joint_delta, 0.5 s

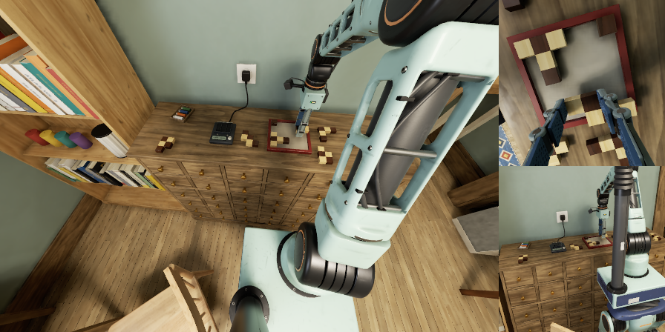R joints 6 24 5 101 -2 55 -90, 510 -13 61, 0 1 -100, 100 0 0, 50. Torso joints 425. Base. Head 6 57. Camera -11 142 547, 54 5 -84, 10 -100 0

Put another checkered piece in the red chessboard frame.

R499510500506499484502490 B500500500
